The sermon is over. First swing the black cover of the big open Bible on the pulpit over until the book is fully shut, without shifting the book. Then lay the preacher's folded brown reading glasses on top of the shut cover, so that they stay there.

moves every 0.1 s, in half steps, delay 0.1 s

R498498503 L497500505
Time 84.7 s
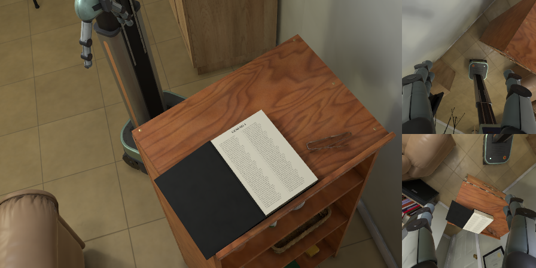C555 R425678443500600500548500588126t500425646i512574647m488574647e355636477 L577678566500600500452500412126t500575645i512426647m488426647e511644603

R498502503 L497504505e502512501
R498512503e504510500 L495514504e500514500
R500524504e503522502 L494526506e500526500
R497536505e503534502 L494538506e500538500
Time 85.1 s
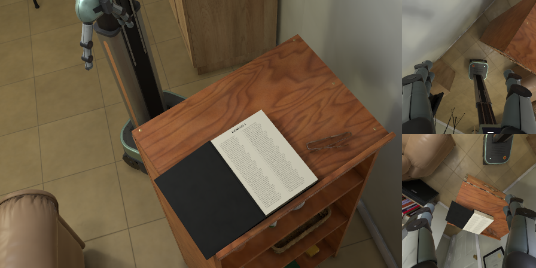C555 R425680443500600500548500588126t500425646i512574647m488574647e355638477 L577680566500600500452500412126t500575645i512426647m488426647e511645603

R498546503e501546498 L497548505e503546499
R498552503e499552493 L497554505e504552498
R498548503e502546497 L497550505e504554498
R500546504e503544499 L495548504e503554499
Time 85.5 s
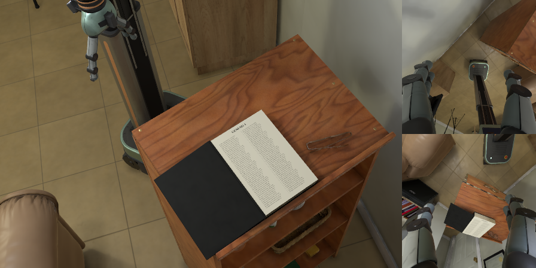C555 R425691443500600500548500588126t500425646i512574647m488574647e354648476 L577690566499600500452500412126t500575645i512426647m488426647e511653603

R500544504e504542500 L494546506e503550499
R497544505e504542500 L494546506e503552499
R497542505e504542500 L496544507e503552499
R498544503e504542500 L496546507e503552499
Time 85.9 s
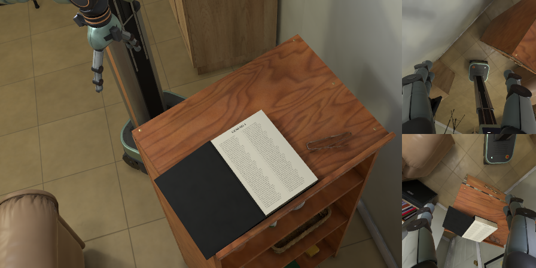C555 R425700443500600500548500588126t500425646i512574647m488574647e354658476 L577700566499600500452500412126t500575645i512426647m488426647e511664603

R498546503e503542499 L495548504e504552498
R498544503e504542500 L495546504e504552498
R498542503e503540502 L495544504e503550499
R498538503e506536506 L496540507e502548501
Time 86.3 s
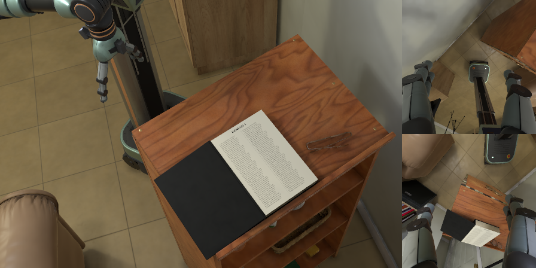C555 R425710443500600500548500588126t500425646i512574647m488574647e354668476 L577710566499600500452500412126t500575645i512426647m488426647e511674603

R500528504e507524508 L496530507e503548499
R500512504e506510506 L497514505e504532498
L497504505e504512498
Le501504498
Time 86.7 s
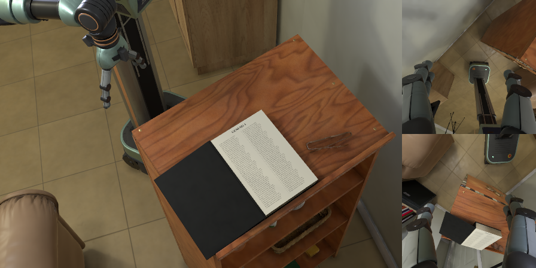C555 R426715443500600500548500588126t500425646i512574647m488574647e355674477 L577715566500600500452500412126t500575645i512426647m488426647e511682603

hold
hold
R497500501500498500500t500501500i500499500m500499500
R500508488498486496500t500509500i500491500m500491500
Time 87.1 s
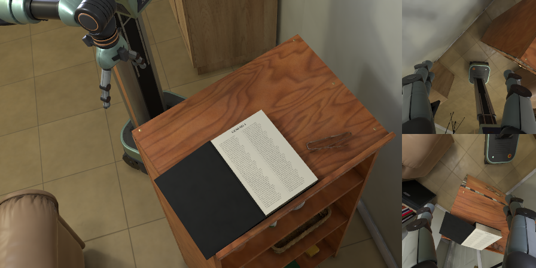C555 R425715443500600500548500588126t500425646i512574647m488574647e355674477 L577715566500600500452500412126t500575645i512426647m488426647e511682603

R501516473497472494500t500512500i500488500m500488500
R504528456496458491500t500511500i500489500m500489500
R506538441494446487500t500508499i500490499m500490499
R507546431493436484500t500506500i500489500m500489500
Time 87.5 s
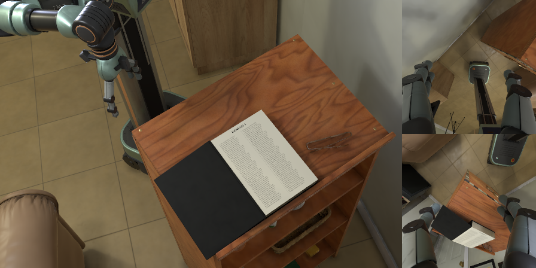C555 R426720436505600499527500596106t500438646i512561647m488561647e354679473 L577715566500600500452500412126t500575645i512426647m488426647e511682603

R509552427491428483500t500506500i500489500m500489500
R509556427488426484500t500506500i500488500m500488500
R507558431487426483500t500507500i500489500m500489500
R504558431486426480500t500508500i500489500m500489500
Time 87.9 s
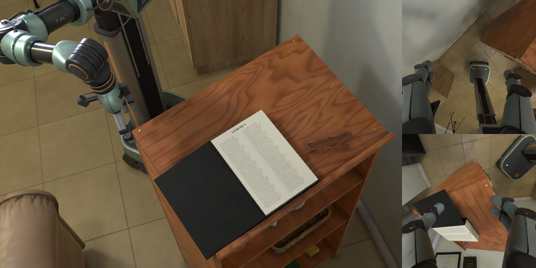C555 R429731420518598499476506597085t500445646i512547647m488547647e355693466 L577715566500600500452500412126t500575645i512426647m488426647e511682603

R501556434485428478500t500508500i500488500m500488500
R498556435483428474500t500509500i500495500m500495500
R497554441480432470500t500509500i500495500m500495500e511558485
R499554444478434467500t500509500i500496500m500496500e512572486 Le501504498
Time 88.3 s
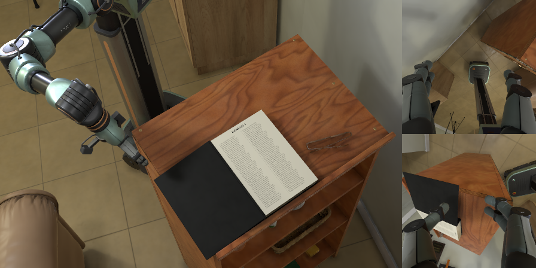C555 R430744405535594503433523571064t500455646i512537647m488537647e357707461 L577715566500600500452500412126t500575645i512426647m488426647e511682603

R503552451475438463500t500510500e519584488
R510552458473442459500t500506499i500494499m500494499e518568492
R513552466472446456500t500503500i500499500m500499500e524568495
R521546475470452455500t500502500
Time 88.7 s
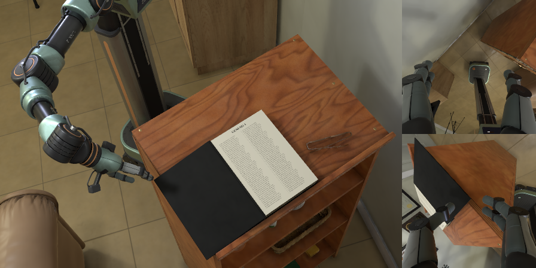C555 R432755394558581508421553531050t500465645i512532646m488532646e360722459 L577715566500600500452500412126t500575645i512426647m488426647e511682603

R529538485473462459500
R529528493477472468500
R523518499484482479500
R512508502489490487500
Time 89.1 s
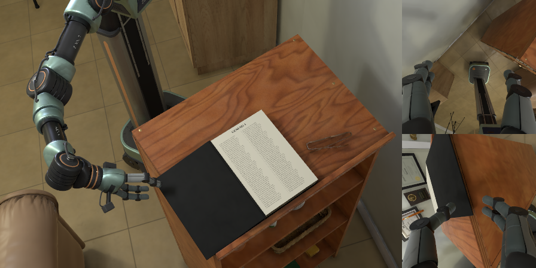C555 R438763391575565512434575501049t500466646i512532647m488532647e366734458 L577715566500600500452500412126t500575645i512426647m488426647e511682603

R504504505495494493500
R500500504498498496500
R500500504498498499500
R500498504 L495500504
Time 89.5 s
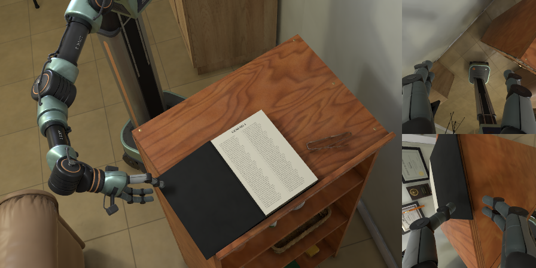C555 R439764390578562513438578496049t500466646i512532647m488532647e368736458 L577715566500600500452500412126t500575645i512426647m488426647e511682603

hold
hold
hold
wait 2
R496496507
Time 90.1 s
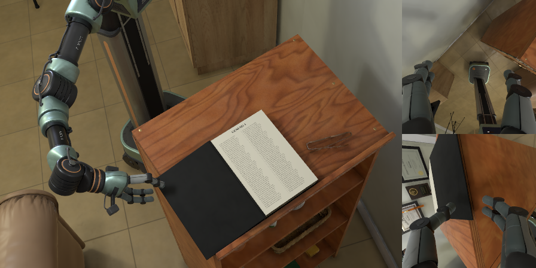C555 R440764390577562513438578495049t500466646i512532647m488532647e368737458 L577715566500600500452500412126t500575645i512426647m488426647e511682603

R497494510
hold
hold
hold
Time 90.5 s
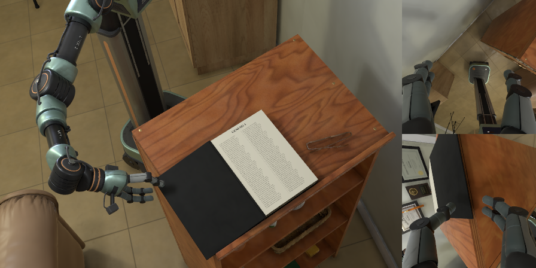C555 R439764391577562513438578495049t500466646i512532647m488532647e367736458 L577715566500600500452500412126t500575645i512426647m488426647e511682603

R508500509
R520502514
R528502516
R527500518
R524498518
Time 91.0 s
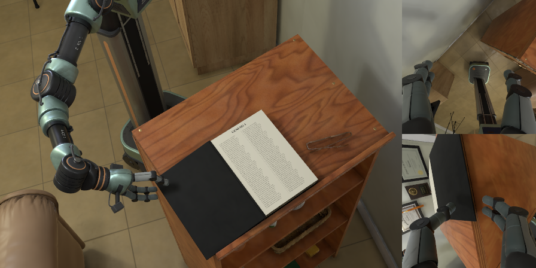C555 R443764392577562513438578495049t500466646i512532647m488532647e368737458 L577715566500600500452500412126t500575645i512426647m488426647e511682603

R521492516498502499500t500501500i500499500m500499500
R511482509497500498500t500504499i500496499m500496499
R503470502491498500500t500504500i500496500m500496500
R501460498484496500500t500505499i500496499m500496499
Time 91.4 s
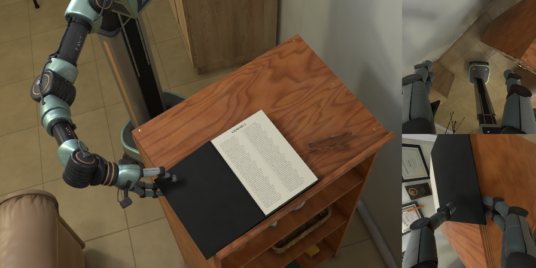C555 R448763394578562512438578495047t500467645i512531647m488531647e367737458 L577715566500600500452500412126t500575645i512426647m488426647e511682603

R505446498477492501500t500510498i500492499m500493499
R513432501469488501500t500516495i500486497m500488497
R523420504464484503500t500516495i500486497m500487497
R538412510459478504500t500513495i500487496m500489497
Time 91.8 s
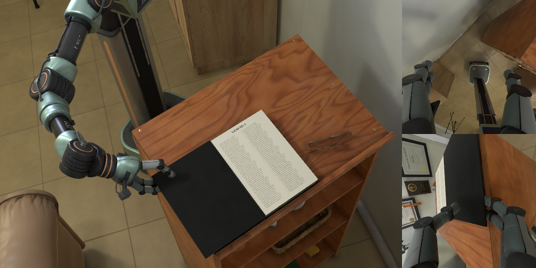C555 R449753393577564507438576479029t500478643i512525646m488524645e368735458 L577715566500600500452500412126t500575645i512426647m488426647e511682603

R552410518456476505500t500504499i500495498m500496499
R563416527453474506500t500505500i500492499m500493499
R571424533453474506500t500501502i500496501m500497501
R576440541455476507500i500496500
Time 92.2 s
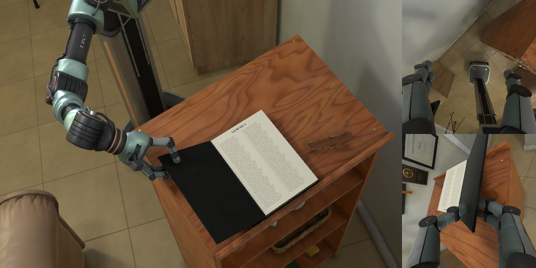C555 R459736395574568499442562447008t500489640i512515643m488514643e380736455 L577715566500600500452500412126t500575645i512426647m488426647e511682603

R581452548455476507500t500495503i500501501m500504502
R579470552455476507500t500497502i500500501m500502501
R574482551455476507500
R570492551454474508500t500501499i500499500m500499500
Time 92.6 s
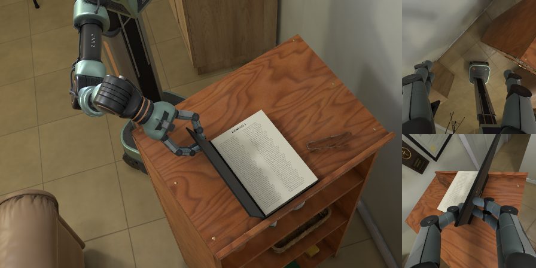C555 R475726403571569489451538421010t500487643i512515645m488514644e396738455 L577715566500600500452500412126t500575645i512426647m488426647e511681603

R565500551456474509500t500502498i500500499m500499499
R563508552458474513500t500500498i500502499m500500499
R562516553459474516500t500502499i500499499m500499499
R563522554459474516500t500500499i500500499m500501500
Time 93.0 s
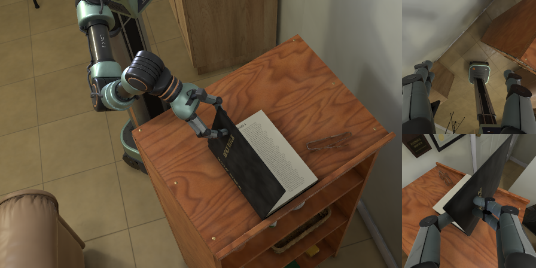C555 R490726413569570479466506406011t500487642i512516645m488513644e409744459 L577715566500600500452500412126t500575645i512426647m488426647e511681603

R565530560458474518500t500496501i500503500m500506501
R565542564458472518500t500488502i500510501m500512502
R560552564462472515500t500488503i500508502m500511502
R549556555470474513500t500487503i500508502m500511502
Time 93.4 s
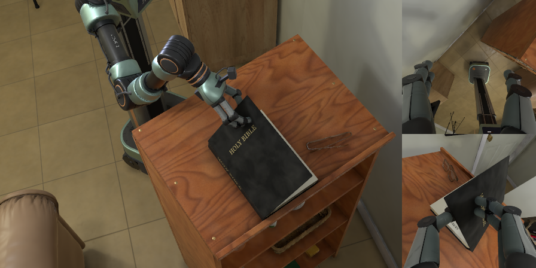C555 R504733424565571471485474405020t500482643i512520645m488519645e423753468 L577715566500600500452500412126t500575645i512426647m488426647e511681603

R537554544478476511500t500490502i500505501m500506501
R525544533486480508500t500492501
R516538525492484507500
R508528518496488507500m500501500
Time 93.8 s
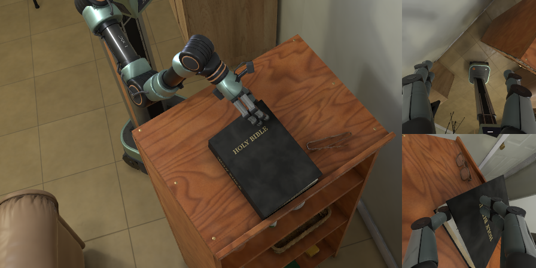C555 R512744434564571469504457410043t500468646i512528646m488528646e428762477 L577715566500600500452500412126t500575645i512426647m488426647e511681603

R504520514498492503500
R497510514499496502500t500501500
R486502517t500502500
R480498519t500501500
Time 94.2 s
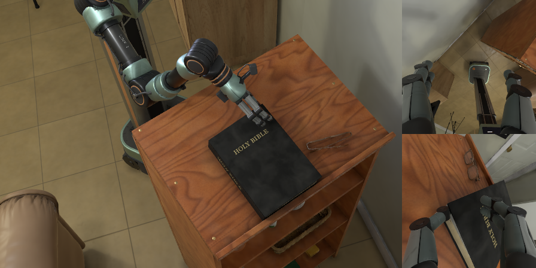C555 R514749437564572472511455412045t500467646i512529646m488529646e428765479 L577715566500600500452500412126t500575645i512426647m488426647e511681603

R478496518
R478496518t500499500
R482496515
R487498511t500501500
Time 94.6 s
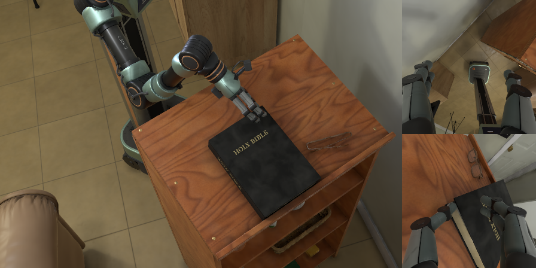C555 R510749440564572472512455411044t500468646i512529646m488529646e426767479 L577715566500600500452500412126t500575645i512426647m488426647e511681603

Rt500501500
hold
Rt500501500
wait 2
R499498502
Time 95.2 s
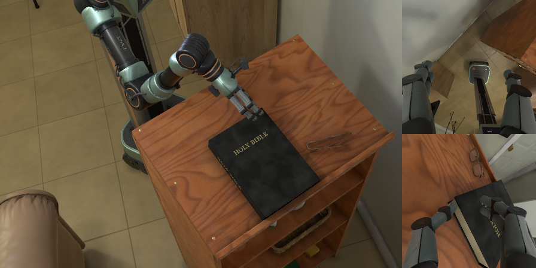C555 R508749441563572472512455411042t500469646i512529646m488529646e424768479 L577715566500600500452500412126t500575645i512426647m488426647e511681603

R498498499
hold
hold
hold
R510478510512504495500t500492500i500509500m500509500
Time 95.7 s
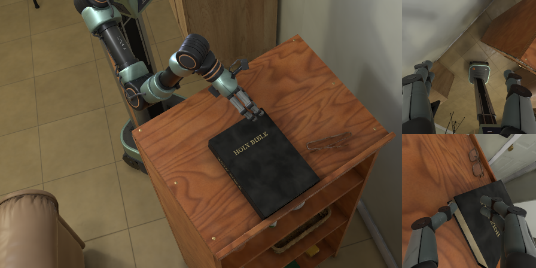C555 R508749441563572472512455411042t500469646i512529646m488529646e424767478 L577715566500600500452500412126t500575645i512426647m488426647e511681603

R525460517524508490500t500484500i500516500m500516500
R550450505535512487500t500486500i500515500
R572456486541514489500
R585476463534514492500
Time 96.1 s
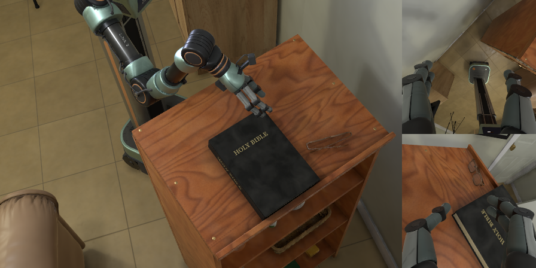C555 R516742442567572481503472404070t500456646i512543647m488543647e431762478 L577715566500600500452500412126t500575645i512426647m488426647e511681603

R590502447526514494500
R583524446519514495500
R577534449516512493500
R572538454512514491500
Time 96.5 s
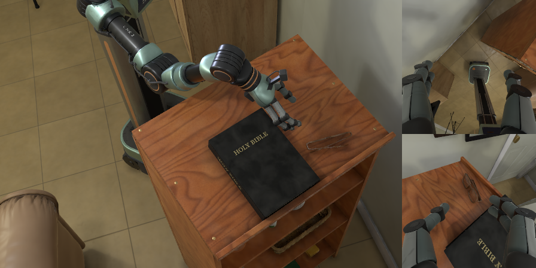C555 R535743431568573489493492401073t500454646i512545646m488545646e443747478 L577715566500600500452500412126t500575645i512426647m488426647e511681603

R564542460511516488500
R559544465512520486500
R544538475511518488500
R529528485508514491500
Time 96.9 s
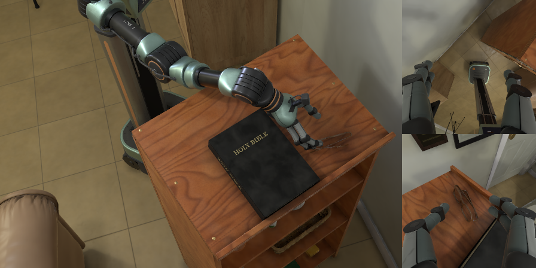C555 R549752423572568489481504402073t500454646i512545646m488545646e448736479 L577715566500600500452500412126t500575645i512426647m488426647e510681603

R512518491504510493500
R504510498502506497500
R500504500501504498500
hold
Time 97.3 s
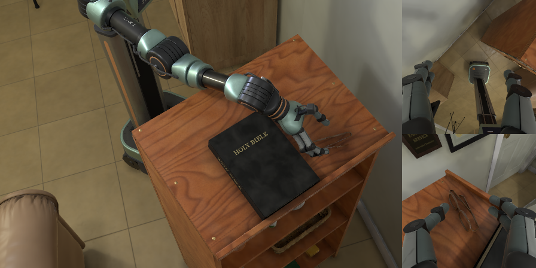C555 R553756421574566487476508403073t500454646i512545646m488545646e450732480 L577715566500600500452500412126t500575645i512426647m488426647e510681603

hold
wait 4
R494498506
hold
hold
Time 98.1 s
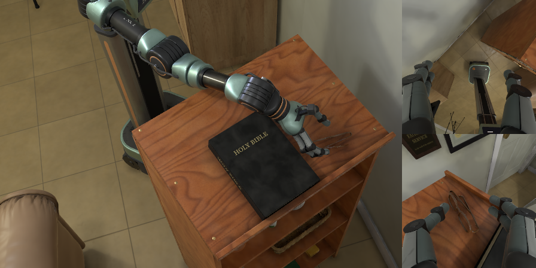C555 R553756421574566486475508403073t500454646i512545646m488545646e450732480 L577715566500600500452500412126t500575645i512426647m488426647e511681603

hold
R500514509t500502500i500498500m500498500
R506532513499502497500t500506500i500496500m500496500
R510544515t500501500i500499500m500499500
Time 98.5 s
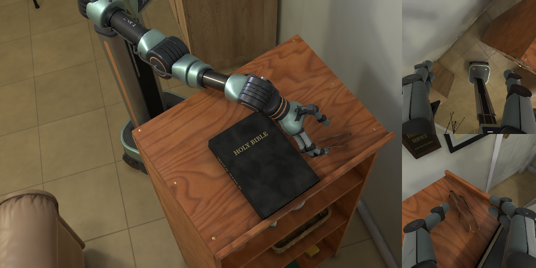C555 R553757421574566486475508403073t500454646i512545646m488545646e450733480 L577715566500600500452500412126t500575645i512426647m488426647e511681603

R512540516
R510536515
R506530513
R503522511
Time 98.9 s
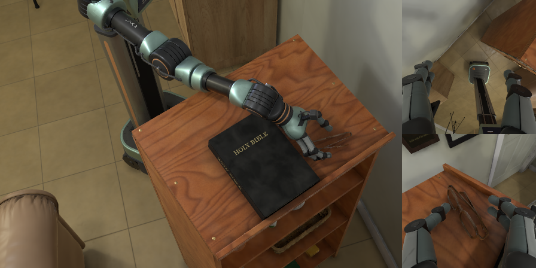C555 R556767423575565486475508404070t500456646i512543646m488543646e451736482 L577715566500600500452500412126t500575645i512426647m488426647e510681603

R500516512
R498508508
hold
hold
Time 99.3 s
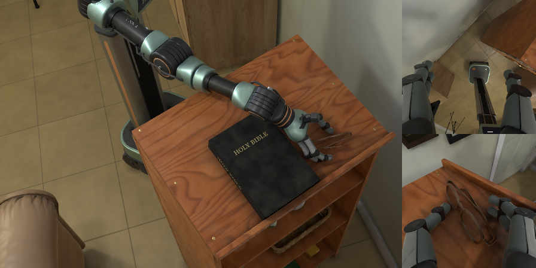C555 R557771424575565486475508404070t500456646i512543646m488543646e451737483 L577715566500600500452500412126t500575645i512426647m488426647e510681603

Rt500504500i500496500m500496500
Rt500505500i500495500m500495500
Ri500495500m500495500
Rt500505500i500495500m500495500
